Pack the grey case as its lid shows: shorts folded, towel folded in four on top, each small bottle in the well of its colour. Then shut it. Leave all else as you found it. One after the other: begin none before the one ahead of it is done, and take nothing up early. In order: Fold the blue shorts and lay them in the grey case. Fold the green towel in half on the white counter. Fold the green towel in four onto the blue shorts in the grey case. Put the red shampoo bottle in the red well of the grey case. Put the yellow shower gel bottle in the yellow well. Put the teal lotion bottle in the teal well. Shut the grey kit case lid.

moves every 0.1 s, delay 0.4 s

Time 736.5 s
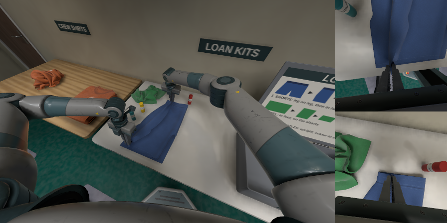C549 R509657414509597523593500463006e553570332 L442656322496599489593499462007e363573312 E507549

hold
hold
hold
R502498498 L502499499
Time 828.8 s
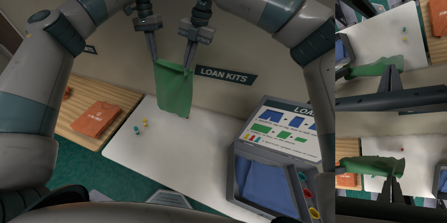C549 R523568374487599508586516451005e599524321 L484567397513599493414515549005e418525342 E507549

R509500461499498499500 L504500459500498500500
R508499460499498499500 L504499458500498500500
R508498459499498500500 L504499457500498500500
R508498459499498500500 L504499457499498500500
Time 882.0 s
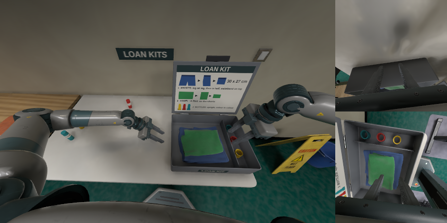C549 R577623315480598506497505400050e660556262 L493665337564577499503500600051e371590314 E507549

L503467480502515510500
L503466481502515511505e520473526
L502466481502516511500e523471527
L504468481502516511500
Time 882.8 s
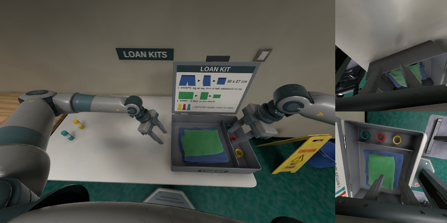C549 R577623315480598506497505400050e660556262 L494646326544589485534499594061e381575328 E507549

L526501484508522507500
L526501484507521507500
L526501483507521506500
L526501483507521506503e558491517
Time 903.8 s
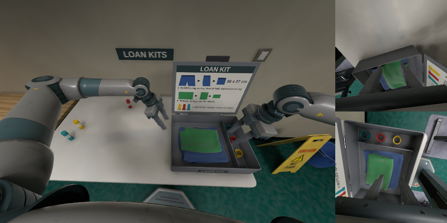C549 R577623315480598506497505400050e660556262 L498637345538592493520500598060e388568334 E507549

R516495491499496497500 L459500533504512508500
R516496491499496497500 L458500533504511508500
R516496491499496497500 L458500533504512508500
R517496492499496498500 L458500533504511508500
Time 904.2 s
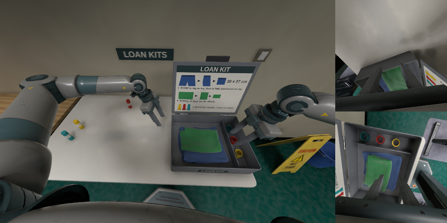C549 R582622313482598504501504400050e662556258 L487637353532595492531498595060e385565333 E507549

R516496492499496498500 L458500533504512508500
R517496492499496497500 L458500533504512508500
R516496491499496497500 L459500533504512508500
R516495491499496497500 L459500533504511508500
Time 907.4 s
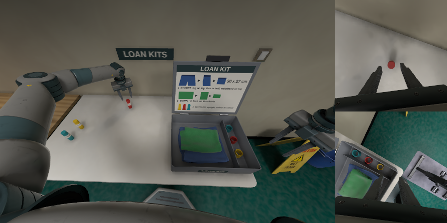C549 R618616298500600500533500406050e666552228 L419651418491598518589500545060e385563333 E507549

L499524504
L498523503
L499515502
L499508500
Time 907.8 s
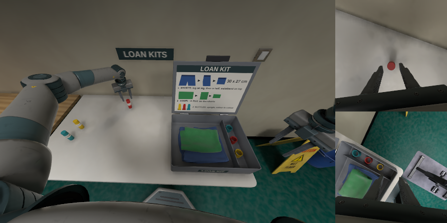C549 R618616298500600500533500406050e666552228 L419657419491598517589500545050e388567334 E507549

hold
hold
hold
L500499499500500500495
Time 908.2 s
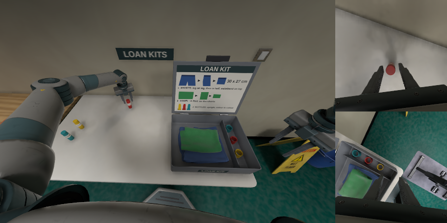C549 R618616298500600500533500406050e666552228 L418665420491598518589500545050e390571335 E507549

hold
hold
L499499499500500499495
hold
L499499499500500500495
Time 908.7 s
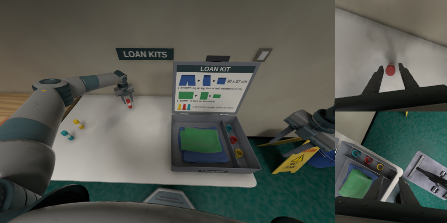C549 R618616298500600500533500406050e666552228 L418665420491598518589500545045e390571335 E507549

hold
L500499499500500500495
hold
L499499499500500500495
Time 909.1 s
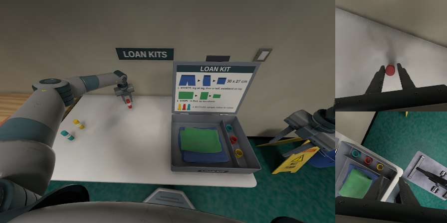C549 R618616298500600500533500406050e666552228 L418665420491598518589500545035e390571335 E507549

hold
L499499499500500500495
hold
L500499499500500500504
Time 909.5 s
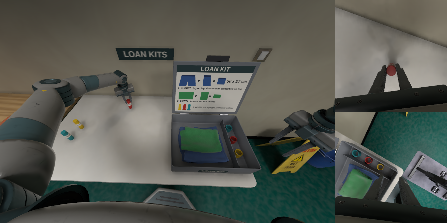C549 R618616298500600500533500406050e666552228 L418665420491598518589500545030e390571335 E507549

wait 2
L500490498
L500481498
L499472498
L501471495
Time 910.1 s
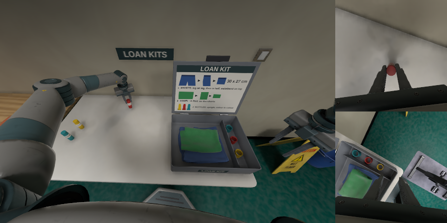C549 R618616298500600500533500406050e666552228 L418665420491598518589500545029e390571335 E507549

L510471485
L519470473e485480493
L526470463
L528469460
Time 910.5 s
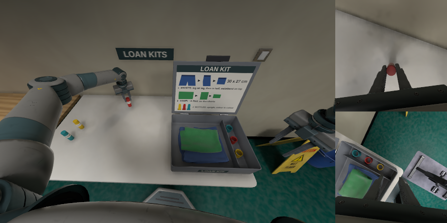C549 R618616298500600500533500406050e666552228 L419658420491598518589500545029e388567334 E507549

L529470459
L529470459
L530471459
L530471459
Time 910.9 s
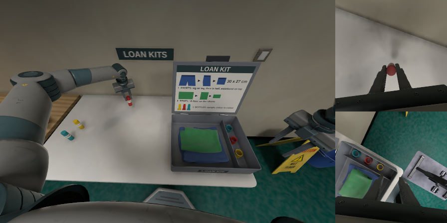C549 R618617298500600500533500406050e666552228 L426648410491598519589500545029e382561331 E507549

L529470460
L530471460
L535480465
L542490471499501500500e520493513
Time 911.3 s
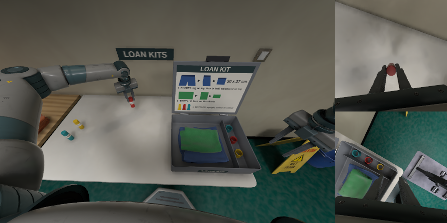C549 R618617298500600500533500406050e666552228 L436638396491598519589500545029e378555329 E507549

L547497477
L548499479
L548499479500501499500
L547499478500502499500
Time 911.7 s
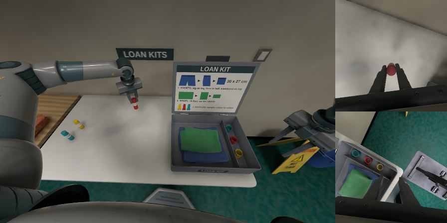C549 R618617298500600500533500406050e667552229 L448631384491598518589500545029e380552331 E507549

L547499478500502499500
L547499478
L547499478500502500500
L547499479
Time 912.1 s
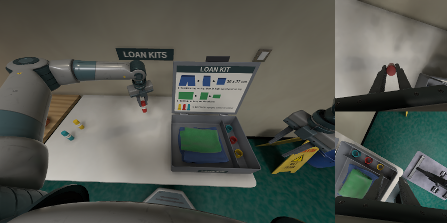C549 R617617298500600500533500406050e666552228 L464631377491598518590500544029e390552337 E507549

L547499478500502500500e543500516
L545499479e541499513
L531499485500501499500
L515499492
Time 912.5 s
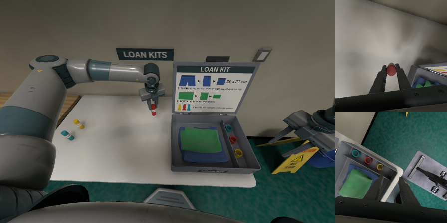C549 R617617298500600500533500406050e666552228 L481631370491598518591500542029e403553343 E507549

hold
hold
hold
B500500499
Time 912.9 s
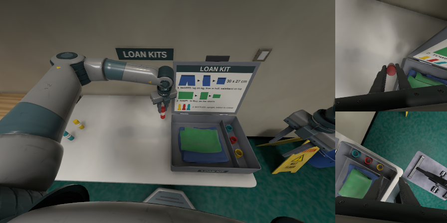C549 R617617298500600500533500406050e666552228 L493630365492598519591500541029e414552346 E507549

B501500492
B503500478
B506500462
B508500448
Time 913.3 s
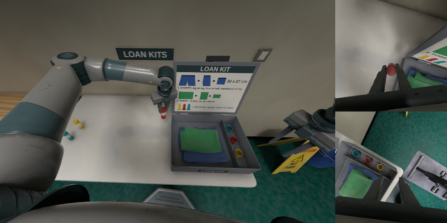C549 R617617298500600500534500406050e666552228 L493631365492598518591500541029e414552346 E507549

B510500437
B511500429
B511500425
B510500426
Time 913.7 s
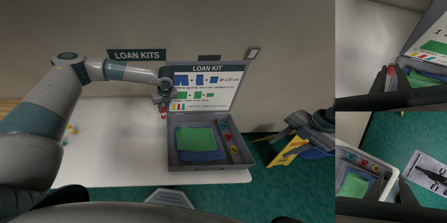C549 R618617298500600500533500406050e667552229 L493630365492598518591499541029e414552346 E507549

B510500431
B509500440
B507500452
B504500467
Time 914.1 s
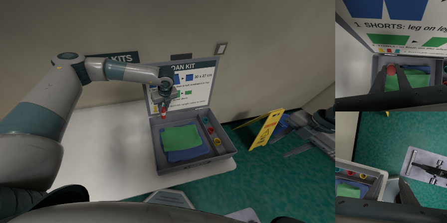C549 R617617298500600500533500406050e666552228 L493631364492598518591500541029e414552346 E507549

B502500484
hold
hold
hold
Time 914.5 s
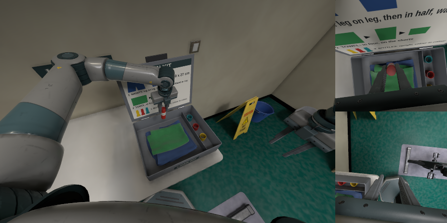C549 R617617298500600500533500406050e666552228 L493631364492598518591500541029e414552346 E507549

hold
hold
L516500497
L532502495
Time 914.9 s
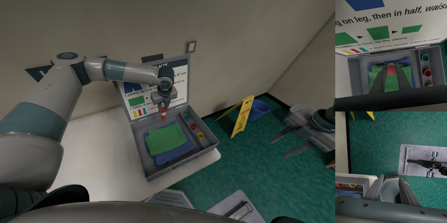C549 R617616298500600500533500406050e666552228 L493630365492598518591500541029e414552346 E507549

L546503494
L549503494
L549503494
L548503494
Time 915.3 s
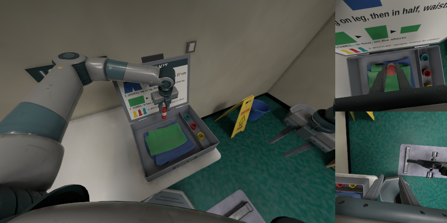C549 R617617298500600500533500406050e667552228 L497631364492598518591500541029e419553347 E507549

L548503494
L548502495
L545503498
L542503502
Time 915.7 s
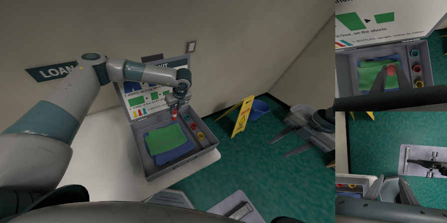C549 R617617298500600500533500406050e666552228 L514632362492598518591500541029e435555349 E507549

L539504505
L537503506
L537504506
L535503506
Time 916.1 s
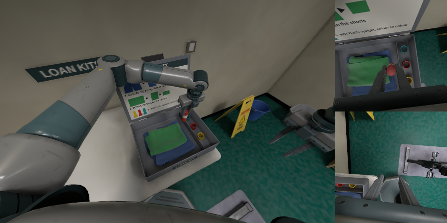C549 R617617298500600500533500406050e666552229 L530634362492598518591500541029e451556349 E507549

L525502504
hold
hold
hold
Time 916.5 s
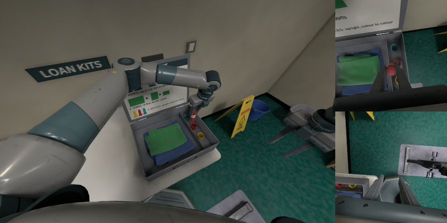C549 R617617298500600500533500406050e666552229 L543636364492598518591500541029e465558346 E507549

hold
L499507499
L500516500
L500523500
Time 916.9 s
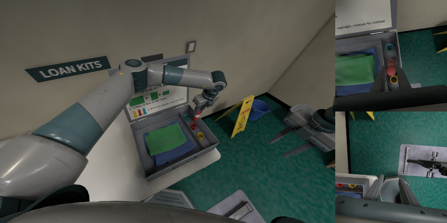C549 R617617298500600500533500406050e666552229 L547636365492598518591500541029e467558345 E507549

L499524500
L499524500
L498524500
L499524500
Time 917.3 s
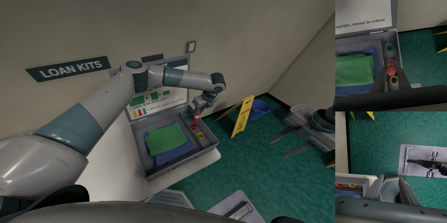C549 R617617298500600500533500406050e666552229 L547640365492598518591500541029e468561345 E507549

L499522501
L499515500
hold
hold
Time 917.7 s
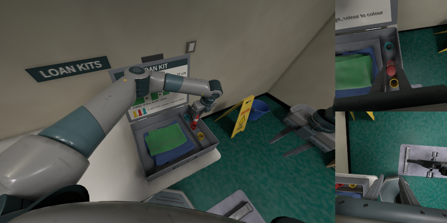C549 R617617298500600500533500406050e666552229 L547649365492598518591500541029e469566344 E507549

hold
L499499499
hold
L499501499
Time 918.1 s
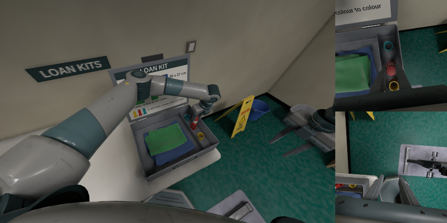C549 R617617298500600500533500406050e666552229 L547653365492598518591500541029e469568344 E507549

L499504499
L499507499
L499508499
L499508499
L499508499
L499508499
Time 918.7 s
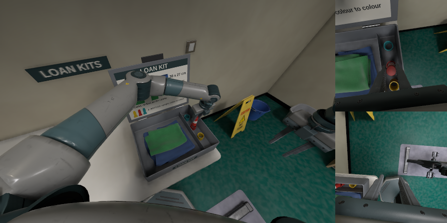C549 R617617298500600500533500406050e666552229 L547654365492598518591500541029e469569344 E507549

L499509499
L499509499
L499509499
L499509499
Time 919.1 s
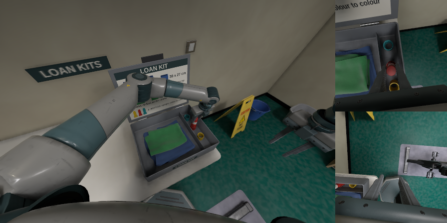C549 R617617298500600500533500406050e666552229 L547658365492598518591500541029e470571343 E507549

L499509499
L499508499
hold
hold
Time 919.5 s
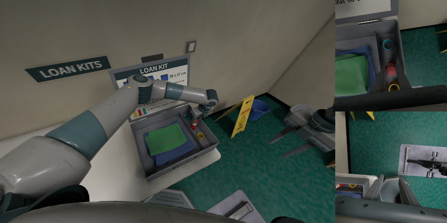C549 R617617298500600500533500406050e666552229 L547661365492598518591500541029e470573343 E507549

hold
L499499499500499500510
L499499499500499500507
hold
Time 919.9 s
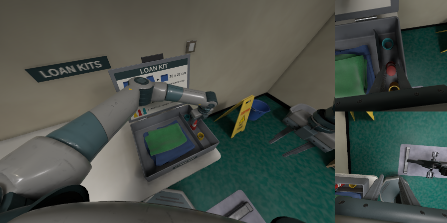C549 R617617298500600500533500406050e666552229 L547664365492598518591500541029e470575342 E507549

L498499499
L498497499
L498490499
L499481499
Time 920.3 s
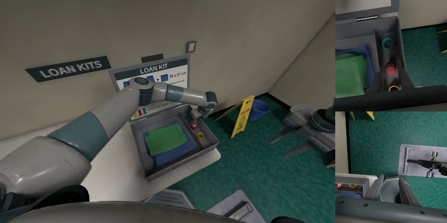C549 R617617298500600500533500406050e666552229 L547664365492598518591500542036e471575342 E507549

L499475499
L498472498500500500507
L497471497
L496470496500500500514
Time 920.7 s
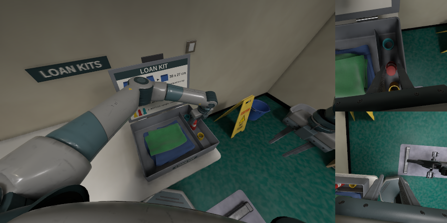C549 R617617298500600500533500406050e666552229 L547661365492598518591500542036e470573343 E507549

L494471494
L494472493
L496480495
hold
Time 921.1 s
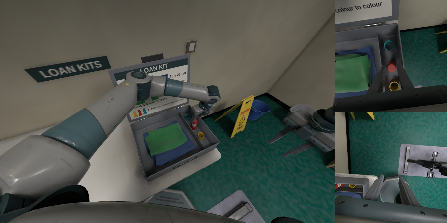C549 R617617298500600500533500406050e666552229 L546652365492598518591500542036e468567344 E507549

hold
L499499498
hold
hold
